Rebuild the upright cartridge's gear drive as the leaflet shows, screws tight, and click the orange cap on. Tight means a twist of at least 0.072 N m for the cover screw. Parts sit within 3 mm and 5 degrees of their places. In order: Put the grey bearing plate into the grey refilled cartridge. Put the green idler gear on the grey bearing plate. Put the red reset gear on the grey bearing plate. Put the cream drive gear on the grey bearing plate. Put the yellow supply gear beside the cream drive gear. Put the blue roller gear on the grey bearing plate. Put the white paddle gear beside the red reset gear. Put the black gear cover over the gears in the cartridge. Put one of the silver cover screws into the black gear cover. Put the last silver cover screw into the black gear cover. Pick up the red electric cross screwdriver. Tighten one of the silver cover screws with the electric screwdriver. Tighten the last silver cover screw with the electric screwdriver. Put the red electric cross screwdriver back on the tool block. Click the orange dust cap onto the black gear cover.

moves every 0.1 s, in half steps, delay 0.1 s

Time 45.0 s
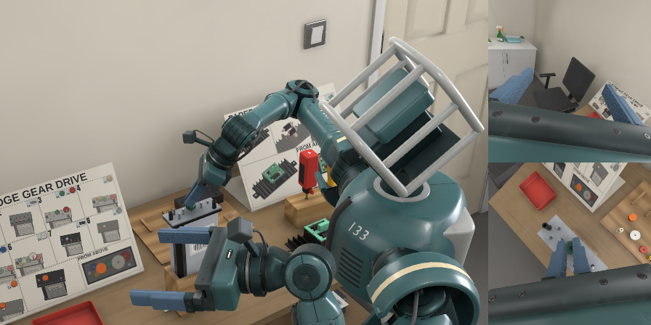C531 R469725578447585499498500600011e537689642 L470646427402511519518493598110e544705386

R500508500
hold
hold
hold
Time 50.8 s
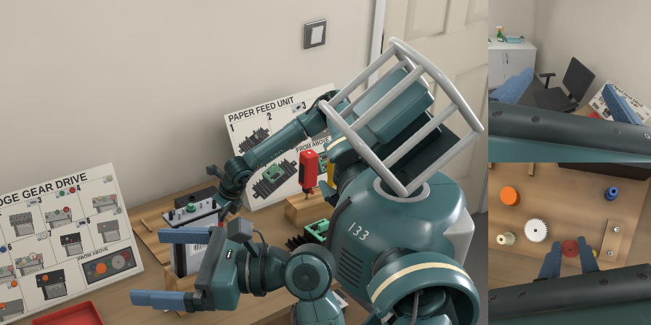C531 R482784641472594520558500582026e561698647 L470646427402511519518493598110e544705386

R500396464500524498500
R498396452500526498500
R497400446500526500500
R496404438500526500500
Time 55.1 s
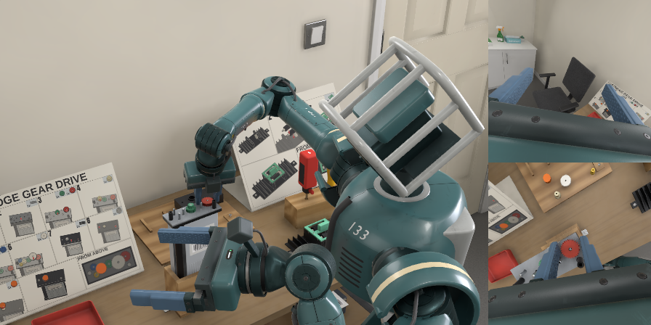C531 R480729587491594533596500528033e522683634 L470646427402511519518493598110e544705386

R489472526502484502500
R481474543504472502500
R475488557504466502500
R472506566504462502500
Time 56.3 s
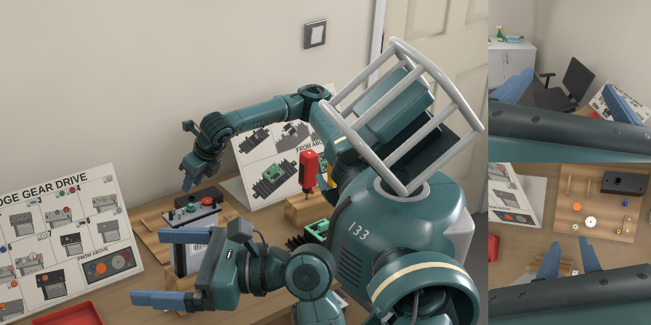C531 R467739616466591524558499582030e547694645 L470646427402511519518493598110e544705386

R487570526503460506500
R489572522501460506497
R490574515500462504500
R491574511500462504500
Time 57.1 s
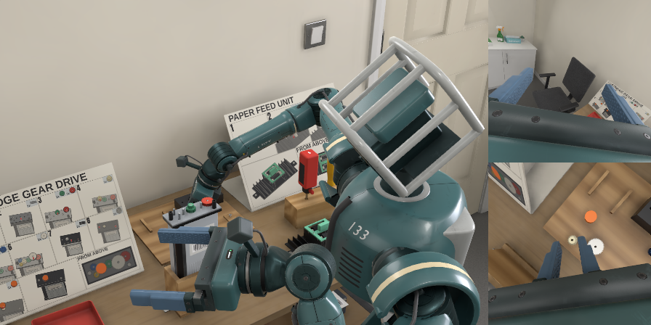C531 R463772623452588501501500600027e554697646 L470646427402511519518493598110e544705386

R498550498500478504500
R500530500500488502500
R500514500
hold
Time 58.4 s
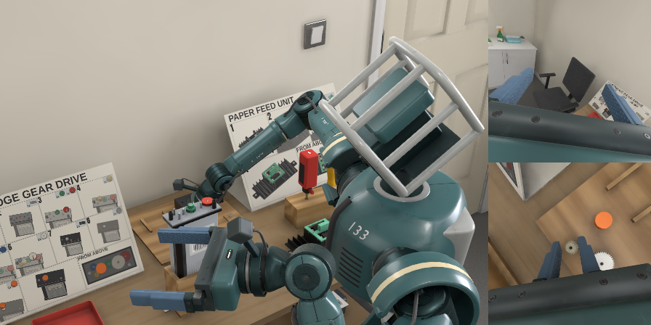C531 R459786623451587494487500599027e546698645 L470646427402511519518493598110e544705386

R500510500
hold
hold
hold
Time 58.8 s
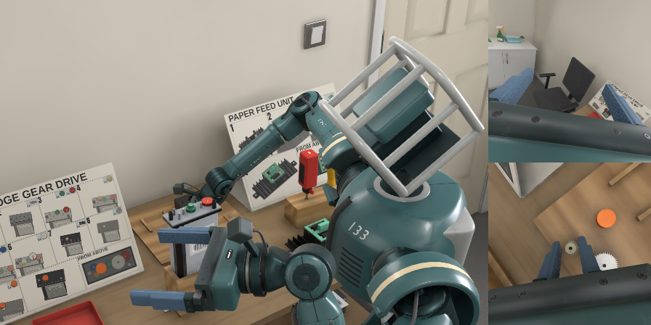C531 R459789623451587494487499599027e545698645 L470646427402511519518493598110e544705386

R500500500498500500473
hold
R500500502500500500500
hold
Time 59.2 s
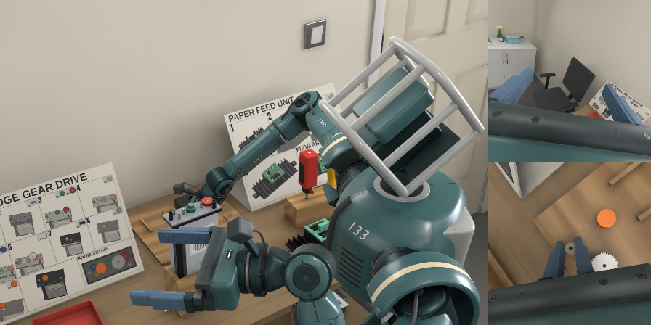C531 R459789623451587494487500599015e545698645 L470646427402511519518493598110e544705386

hold
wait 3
R500490500
R500476498
R500446498500502500500
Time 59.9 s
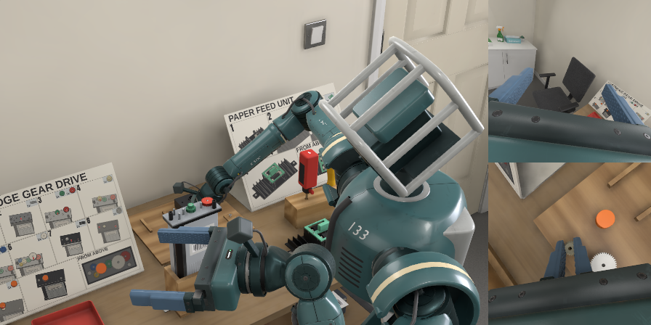C531 R459787623451587494487500599014e545698645 L470646427402511519518493598110e544705386

R500420496500504500500
R501402494500504500500
R503394490500504500500
R502392484500504500500
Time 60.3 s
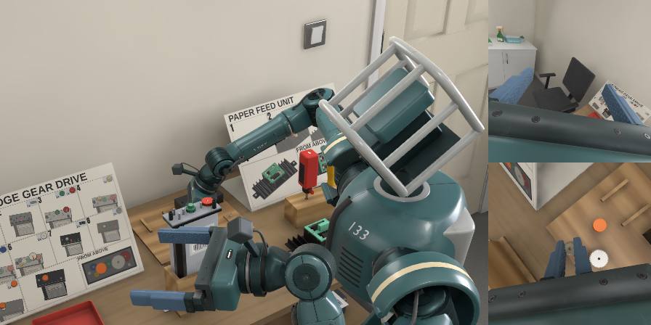C531 R459770622451587495490500599014e552696646 L470646427402511519518493598110e544705386

R503392477500506498500
R505394471500506498500
R504396465500506500500
R505400457
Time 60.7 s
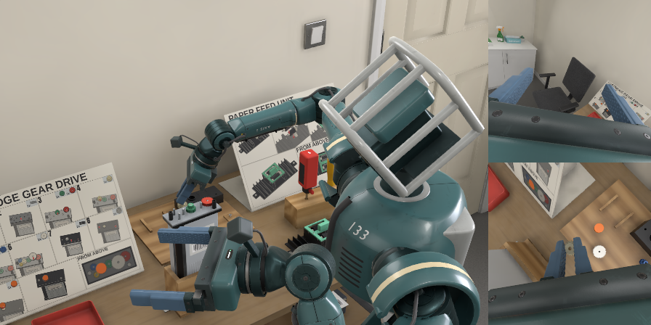C531 R460747617451587497494500600014e556695647 L470646427402511519518493598110e544705386

R506404447500504500500
R507410439500506500500
R508416431500506500500
R509426422500504500500
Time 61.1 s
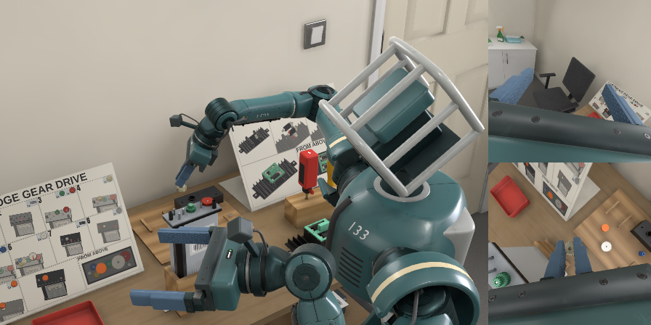C531 R462725603451587499498500600014e549693646 L470646427402511519518493598110e544705386

R510436414500504500500e435474482
R510452404500504500500e429468476
R512468402500506500500e428464473
R511496412
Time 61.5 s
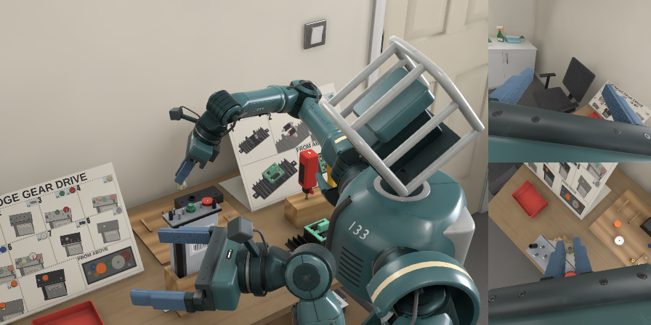C531 R464715587451587501501499600014e538689643 L470646427402511519518493598110e544705386

R509516428498504498500
R505526457
R502520482
R502512496
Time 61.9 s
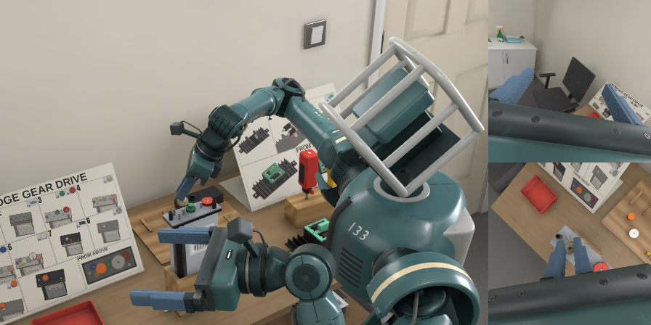C531 R465718574451587502503500600014e527685638 L470646427402511519518493598110e544705386

hold
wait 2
R498502500
R498504500
R500508500
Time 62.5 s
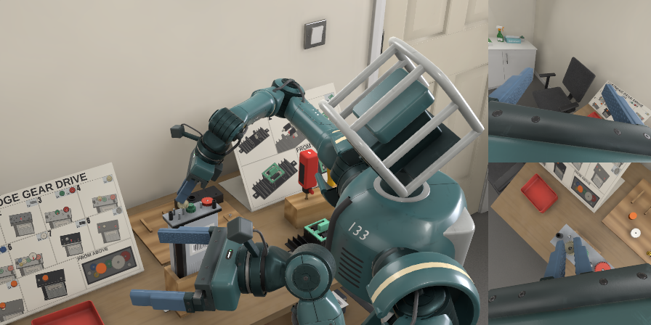C531 R465719574451587501503500600014e527686638 L470646427402511519518493598110e544705386

R500510500
R500510500
R500508500
R500506500
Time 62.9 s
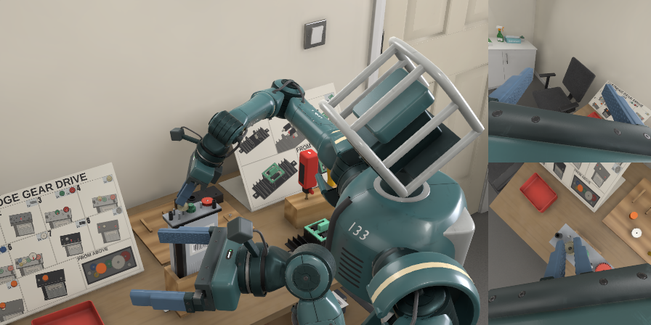C531 R465721574451587501503500600014e527686638 L470646427402511519518493598110e544705386

R500504500
hold
hold
hold
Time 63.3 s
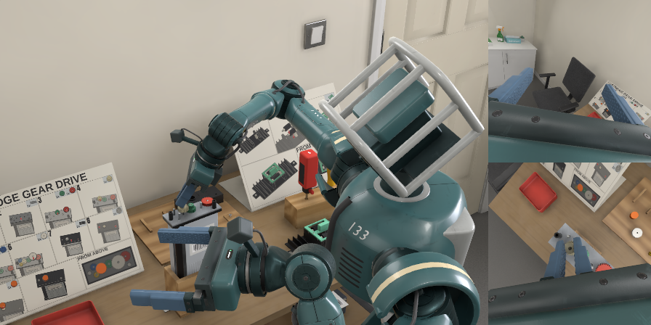C531 R465722574451587501503500600014e528687638 L470646427402511519518493598110e544705386

R500504500
R500508500
R500514500
R500514500
R500512500
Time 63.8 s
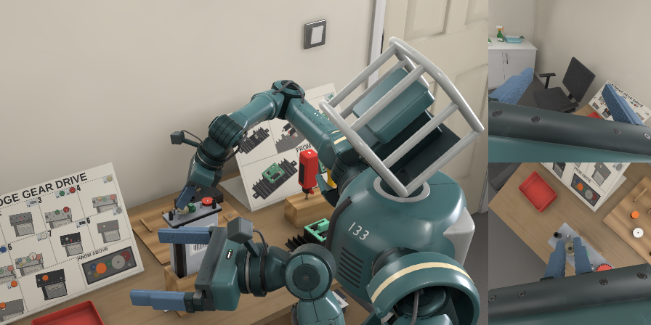C531 R465723574451587501503500600014e528687638 L470646427402511519518493598110e544705386

R500508500
hold
hold
hold
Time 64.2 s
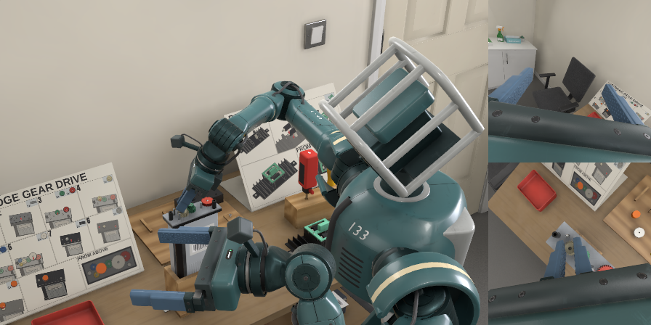C531 R465725574451587501503500600014e528688638 L470646427402511519518493598110e544705386

R500500500500500500510
R500500500500500500507
hold
hold
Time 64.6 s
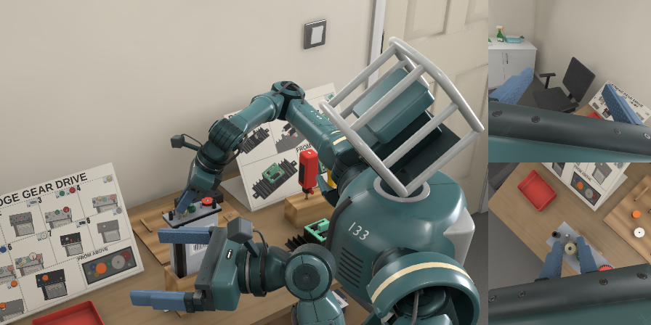C531 R465725574451587501503500600021e528688638 L470646427402511519518493598110e544705386

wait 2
R500490502
R503478508500502500500
R511472527500508500500
R518476552500516500500
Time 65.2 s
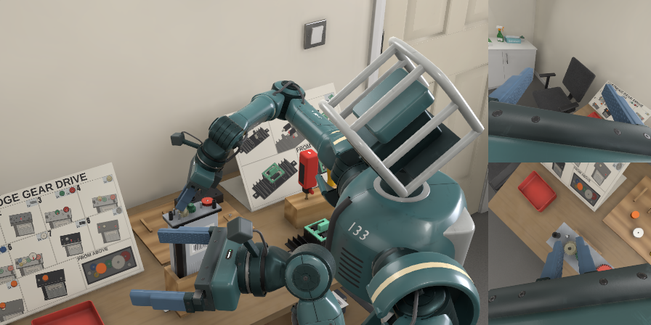C531 R465723574451587502504500600021e528687638 L470646427402511519518493598110e544705386

R527496575500522500500
R533520591500528500500
R536538596502530500500
R536546594502528500500
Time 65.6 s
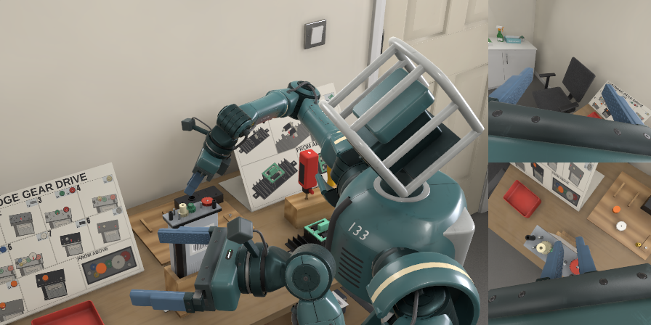C531 R471722589452587509518500598021e540690643 L470646427402511519518493598110e544705386

R535552590500528498500
R535556588499530494500
R534562584497530490500
R532564581495528489500e563516500
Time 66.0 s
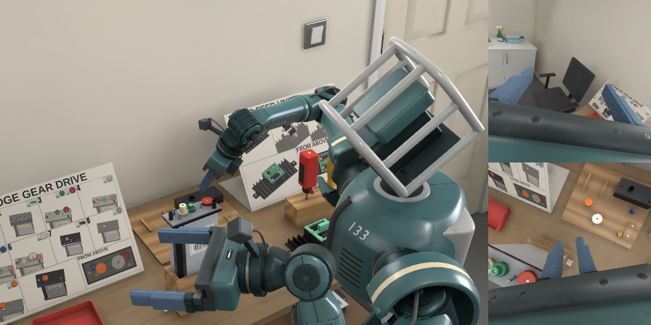C531 R478733608456588519539500592021e558695647 L470646427402511519518493598110e544705386

R534568578492528487500e552516498
R533572573490528485503
R531576569488528483500
R530578561486526482500
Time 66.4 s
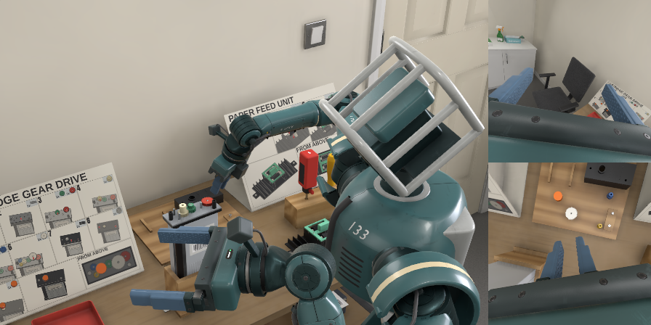C531 R485747625469593521557500582021e569698647 L470646427402511519518493598110e544705386

R527578553482526482500
R524578545482526482500
R520580536482524482500
R517582526480522482500e474502501
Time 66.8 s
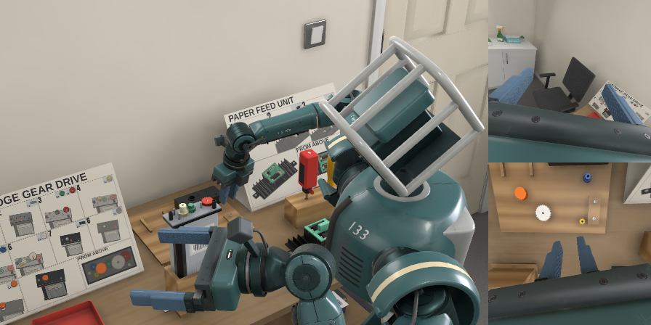C531 R492766637487598513573500568024e570697647 L470646427402511519518493598110e544705386

R512580519482522484500e470502502
R507574511484520488500e464502500
R505554505491512491500
R502532502496506497500
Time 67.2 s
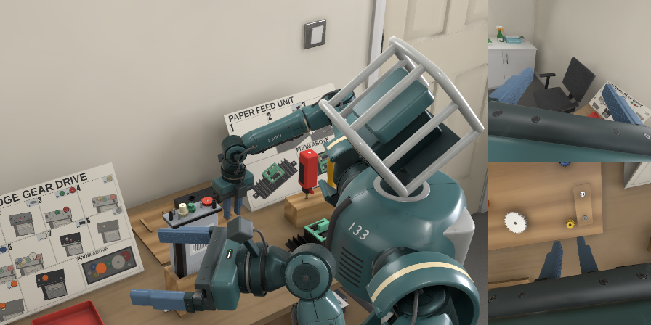C531 R494780640498600502582500557024e564697647 L470646427402511519518493598110e544705386

R502514500
hold
hold
R498502504500494500500
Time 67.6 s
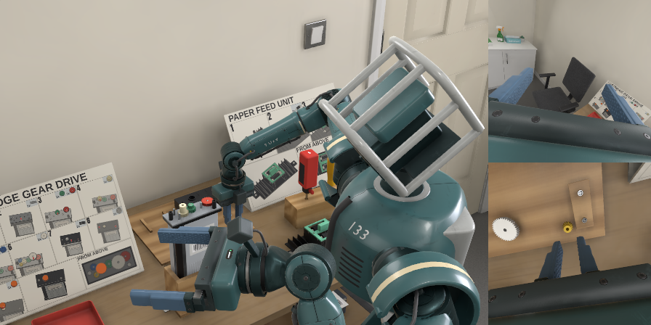C531 R494785641500600500584500555024e562697647 L470646427402511519518493598110e544705386

R497508506500490500500
R495516511500484500500
R495520511500480500500
R497522508500484500500
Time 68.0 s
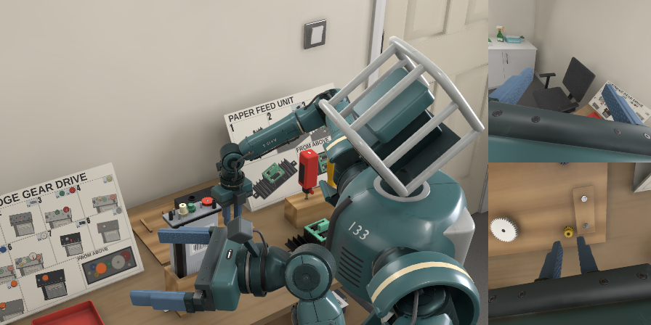C531 R493787642500600500578500562024e560697647 L470646427402511519518493598110e544705386

R499522506500492500500
R498516502
R500510500
hold
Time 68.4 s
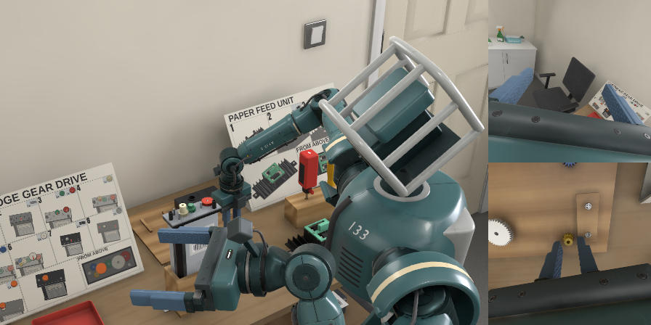C531 R493791643500600500575500566024e558697647 L470646427402511519518493598110e544705386

R500502500
R500500500500500500476
R500500500
hold
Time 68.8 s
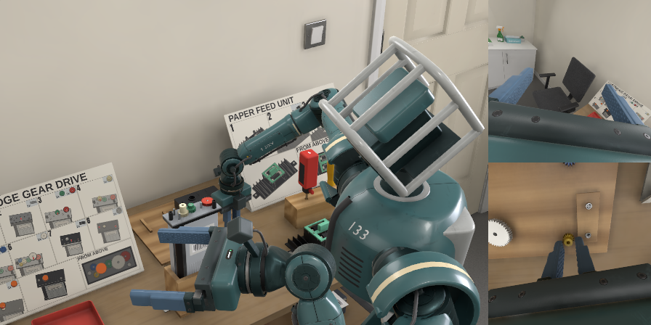C531 R493791643500600500575500566015e557697647 L470646427402511519518493598110e544705386

hold
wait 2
R500490500
R498474498502500502500
R495446495509502509500
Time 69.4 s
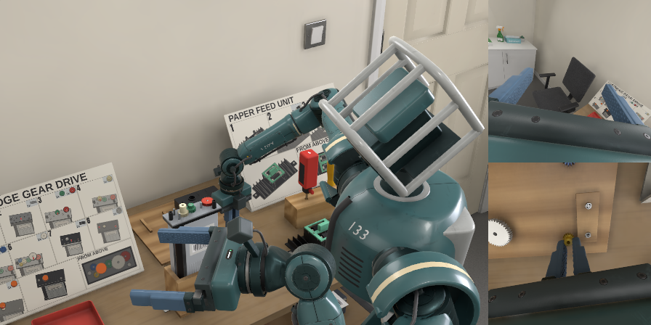C531 R493791643500600500575500566011e558697647 L470646427402511519518493598110e544705386

R491420491514504514500
R485402480519504522500e558504499
R480396470521504526500e550506498
R477398457519506526500e532506498
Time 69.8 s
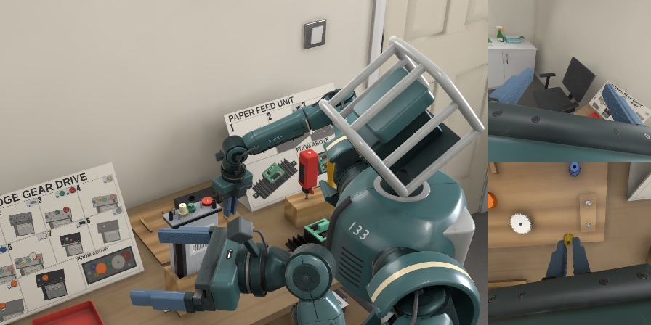C531 R491776641490599509576502565011e567697647 L470646427402511519518493598110e544705386

R473402447515506526500e512506499
R470408437511504525500e494504501
R467412431507504523500e478502503
R467418425500502518500
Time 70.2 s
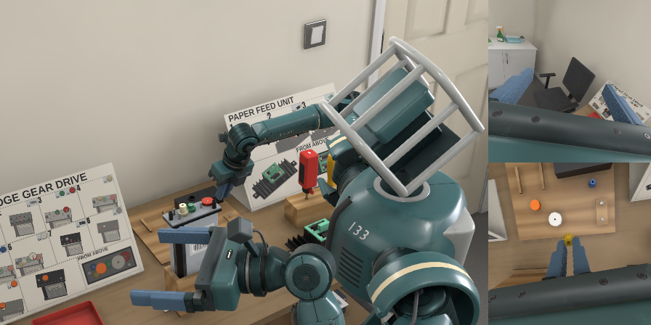C531 R486755630472594521577509563011e571698647 L470646427402511519518493598110e544705386

R468424421495502513500
R469428415491502507500
R469432411486502502500
R469438407481502494500
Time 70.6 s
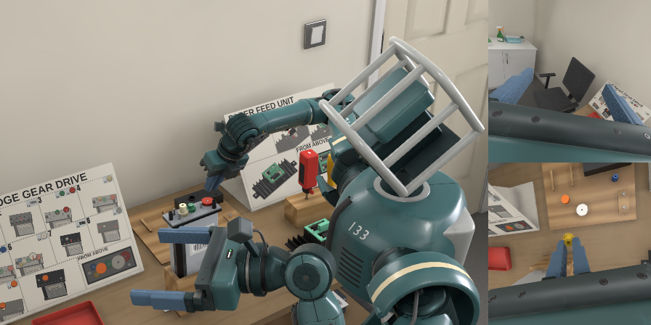C531 R479738614463591520577518561011e560697647 L470646427402511519518493598110e544705386

R470442405480502486500
R472446403481504478500
R472450401483504474500e390454459
R472458399484504470500e393450447
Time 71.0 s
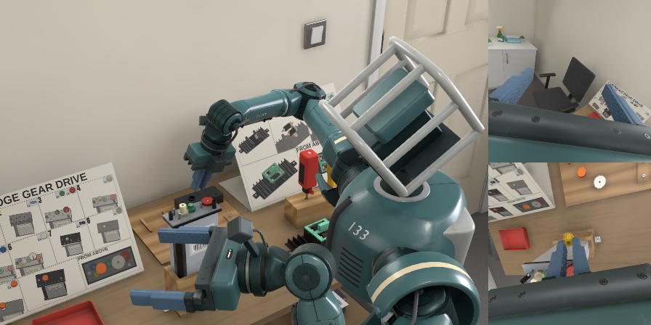C531 R473725594472595509580519557011e538690643 L470646427402511519518493598110e544705386

R474466400488504469500
R477486410492504471500
R481504426495504476500
R488516455498502486500
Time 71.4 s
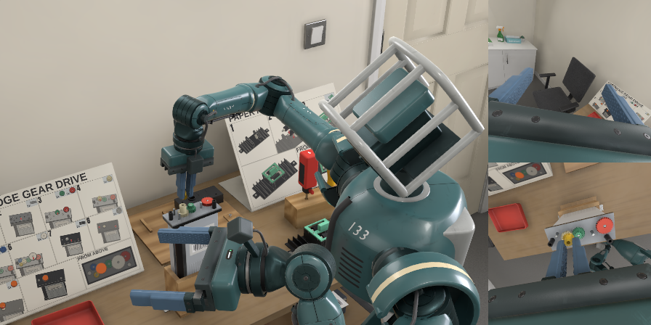C531 R467718574493600501585505553011e517681630 L470646427402511519518493598110e544705386

R494516483499502494500
R498510496
R500504500498500500500
hold
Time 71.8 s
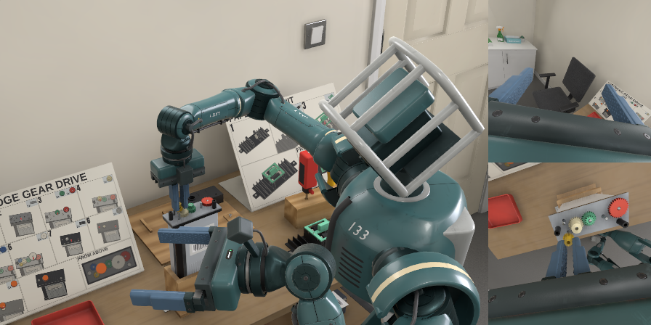C531 R466721568500600500586499551011e511680625 L470646427402511519518493598110e544705386

hold
R500502500
R500504500
R500508500
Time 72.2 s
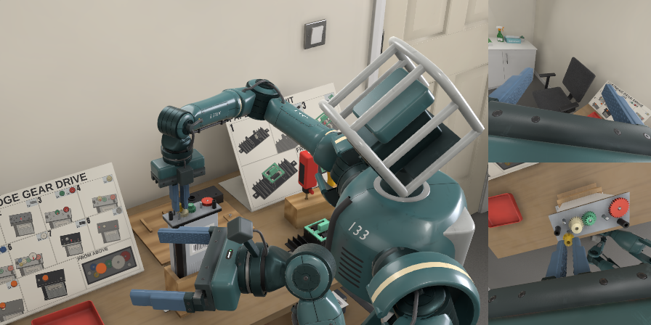C531 R466722568500600500586500552011e511681626 L470646427402511519518493598110e544705386

R500510500
R500510500
R500510500
R500508500
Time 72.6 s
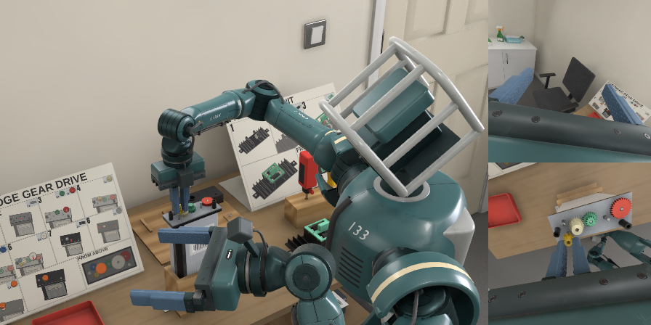C531 R466723567500600500586500552011e511681626 L470646427402511519518493598110e544705386

hold
R500502500
hold
hold
hold
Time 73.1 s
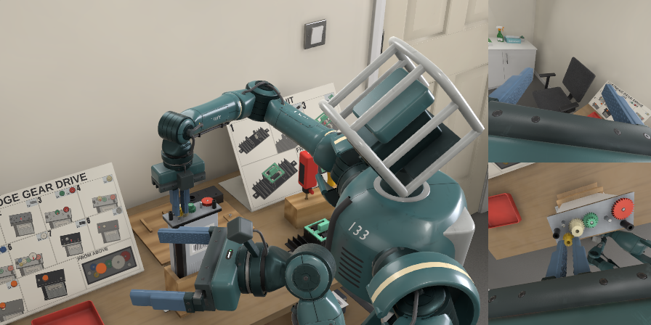C531 R466725567500600500586500552011e511682626 L470646427402511519518493598110e544705386

R500504500
R500508500
R500512500
R500514500
R500512500
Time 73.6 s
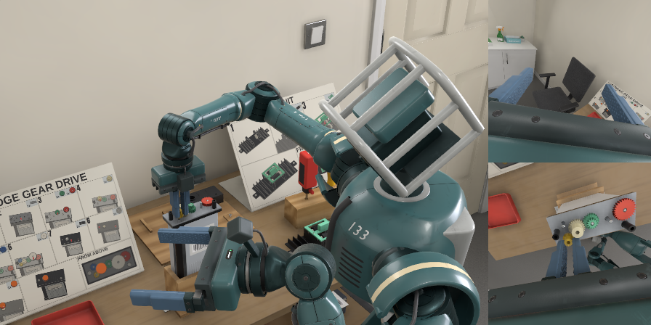C531 R466726567500600500586500552011e512682626 L470646427402511519518493598110e544705386

R500508500
hold
hold
hold
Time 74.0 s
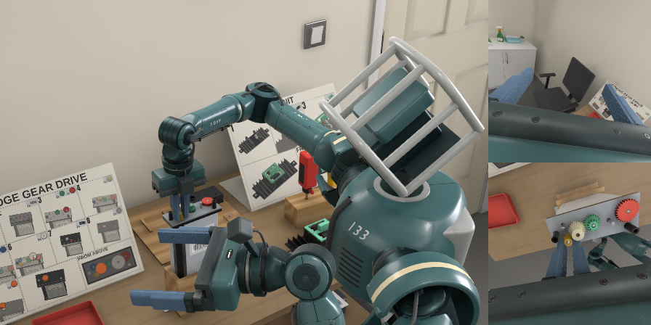C531 R466728567500600500586500552011e512683626 L470646427402511519518493598110e544705386

R500500500500500500510
R500500500500500500507
hold
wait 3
R500488502
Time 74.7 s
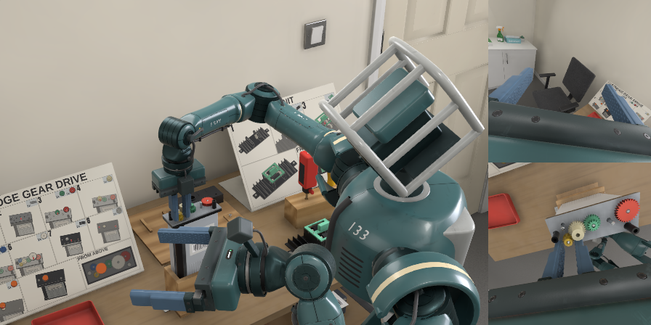C531 R466728567500600500586500552018e512683626 L470646427402511519518493598110e544705386

R501476506500500502500
R501466526501498508500
R504468550502498514500
R506486580505498522500
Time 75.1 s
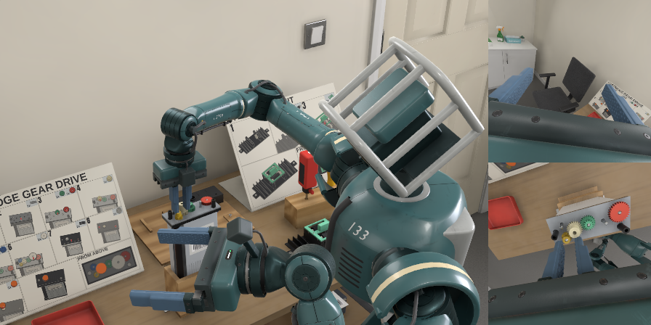C531 R466723571496600500585503552018e513682627 L470646427402511519518493598110e544705386

R506508602508496529500
R509524610512496531500
R509532608516496528500
R509538608517498524500
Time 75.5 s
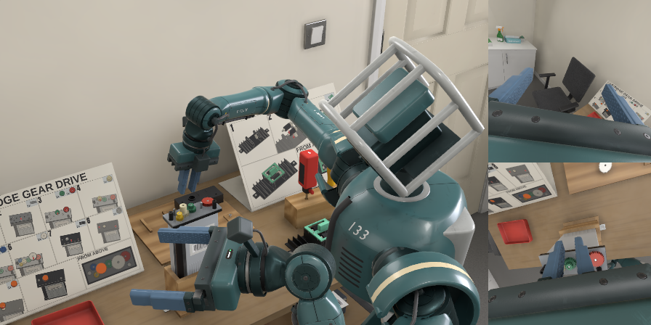C531 R468726595474596507581518555018e535689641 L470646427402511519518493598110e544705386

R511542607519498520503
R513546605518498514500
R513548603517498508500
R514552601516498502500
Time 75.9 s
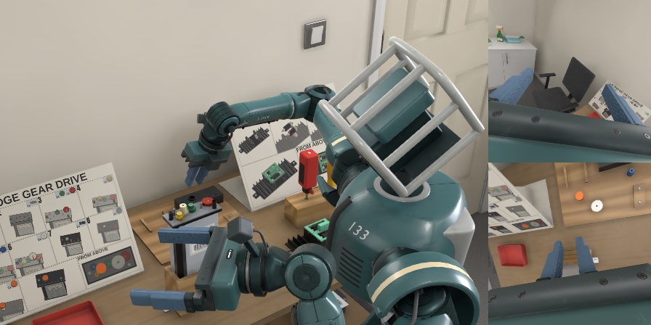C531 R470734614464592517578520559021e549694646 L470646427402511519518493598110e544705386

R516554601514498496500e557516503
R516558599507498491500e544516499
R516560595503500488500
R517564591498498482500
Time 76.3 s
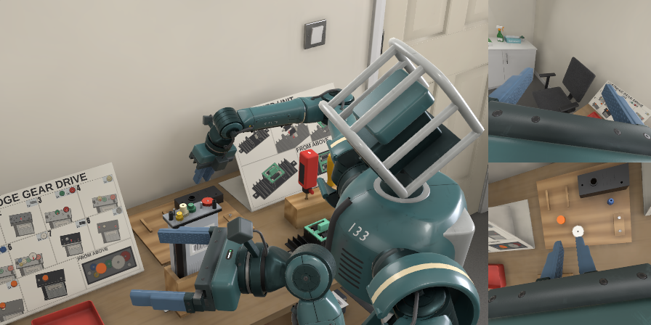C531 R473746635467591523578513561021e562697647 L470646427402511519518493598110e544705386

R521570586495498478503
R518572582489498477500
R518576578485496476500
R517580570481496474500
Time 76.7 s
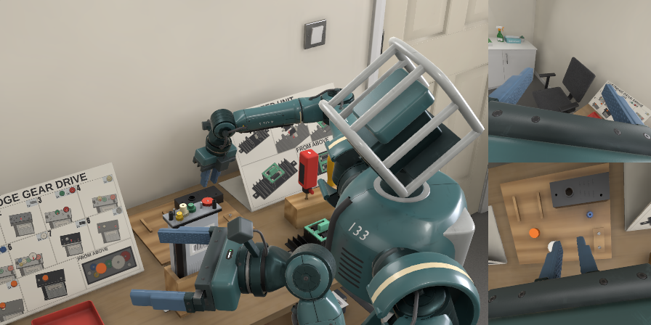C531 R477760653481597517578504562024e562697647 L470646427402511519518493598110e544705386

R515586561481496476500
R514586545481496480500
R510580531484496484500
R506556517491498491500
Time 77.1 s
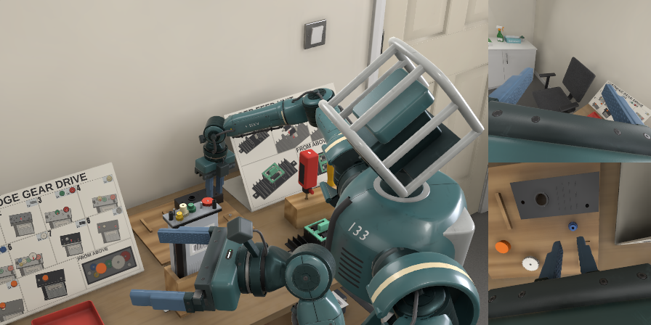C531 R480778665497600503577500564024e552697646 L470646427402511519518493598110e544705386

R503534508
R500514502500500500500
hold
R500500500
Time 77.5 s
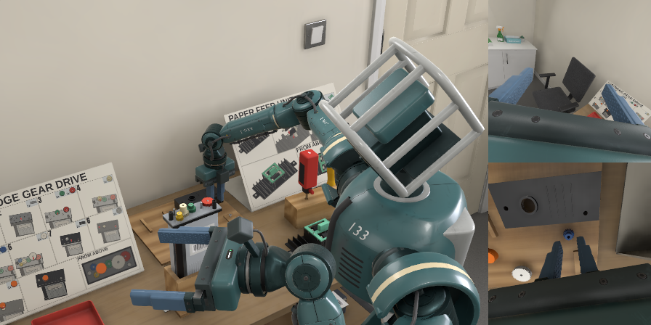C531 R481785666500600500576500565024e546698645 L470646427402511519518493598110e544705386

hold
R500500500
R496504502500502500500
R495510505500506500500
R493518509500508500500
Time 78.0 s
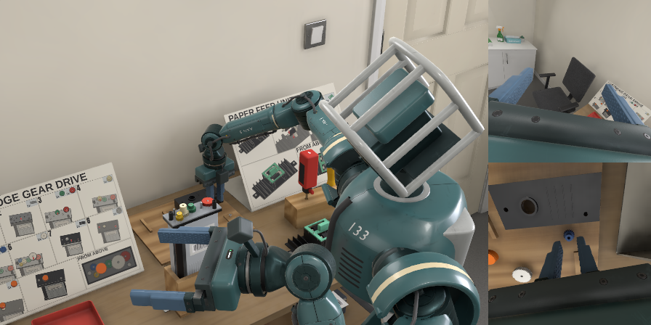C531 R481785667500600500577500564024e545698645 L470646427402511519518493598110e544705386

R491522511500508500500
R493522507500506500500e475500495
R496518502500504500500
R498512500
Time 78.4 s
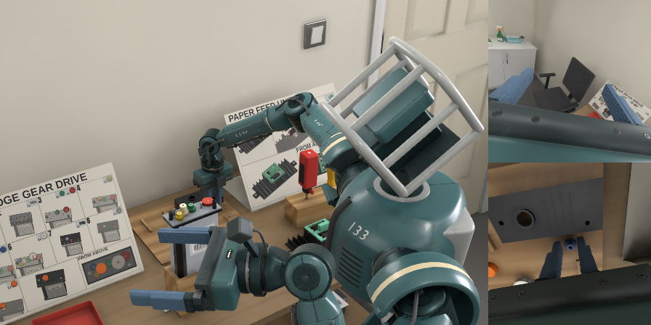C531 R479790668500600500580500560024e540698643 L470646427402511519518493598110e544705386

R502510502
hold
R500502500
R500500498500500500476
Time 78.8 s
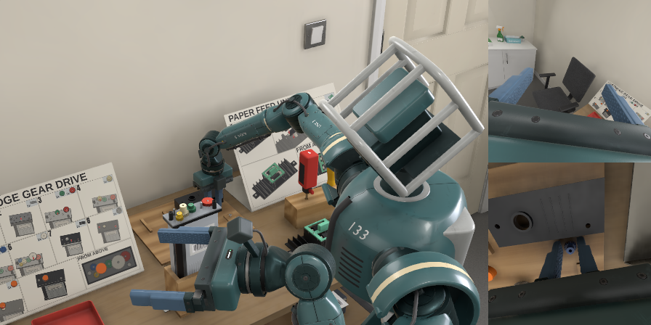C531 R479791669500600500580500559024e539699643 L470646427402511519518493598110e544705386

R500500500
hold
hold
hold
